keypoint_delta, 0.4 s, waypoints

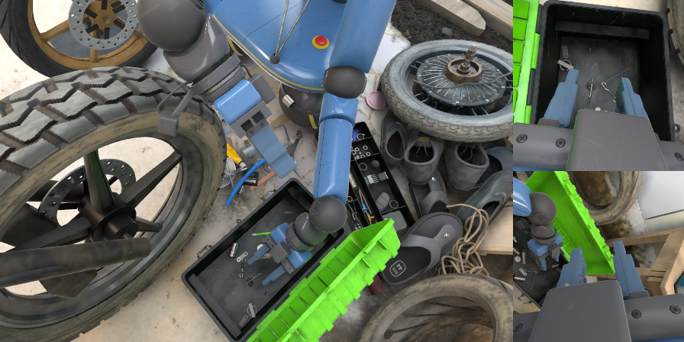R 54 408 186, 61 60 -53, 17 -74 -65, 35. L 56 793 79, -57 71 -42, -59 0 81, 46. Camera 949, 5 92 38, 100 -6 0

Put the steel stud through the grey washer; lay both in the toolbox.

R500500500 L500481500500501500500501500
